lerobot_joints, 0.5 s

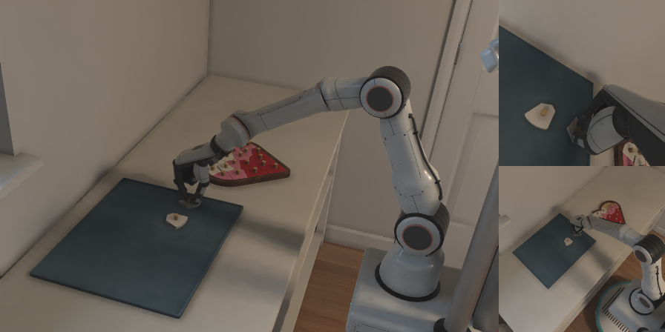R joints 7 20 104 -8 22 -1, 711 -66 816, 0 0 -100, 99 -16 0, 0, tips 21 50 176, 23 81 178, 9 62 100, -14 57 90, -30 56 80. Torso joints 364. Base. Camera 159 1271 1775, 24 -83 -50, -95 -31 7
{"j1.pos": 7.4, "j2.pos": 19.8, "j3.pos": 104.3, "j4.pos": -8.4, "j5.pos": 21.7, "j6.pos": -1.3, "grip.pos": 0, "thumb_x.pos": 21.4, "thumb_y.pos": 50.2, "thumb_z.pos": 175.9, "index_x.pos": 22.6, "index_y.pos": 81.3, "index_z.pos": 177.7, "middle_x.pos": 8.8, "middle_y.pos": 62.3, "middle_z.pos": 100.0, "ring_x.pos": -13.8, "ring_y.pos": 56.8, "ring_z.pos": 89.6, "little_x.pos": -29.7, "little_y.pos": 55.9, "little_z.pos": 80.4, "t1.pos": 364.4, "forward.pos": 0.0, "left.pos": 0.0, "turn_left.pos": 0.0}

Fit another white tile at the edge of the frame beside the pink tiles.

{"j1.pos": 7.3, "j2.pos": 17.0, "j3.pos": 101.8, "j4.pos": -9.5, "j5.pos": 28.0, "j6.pos": -3.5, "grip.pos": 0, "thumb_x.pos": 22.3, "thumb_y.pos": 55.3, "thumb_z.pos": 174.5, "index_x.pos": 23.2, "index_y.pos": 77.6, "index_z.pos": 176.6, "middle_x.pos": 8.9, "middle_y.pos": 62.6, "middle_z.pos": 92.7, "ring_x.pos": -14.1, "ring_y.pos": 58.2, "ring_z.pos": 82.6, "little_x.pos": -30.0, "little_y.pos": 58.1, "little_z.pos": 74.8, "t1.pos": 364.4, "forward.pos": 0.0, "left.pos": 0.1, "turn_left.pos": 0.0}
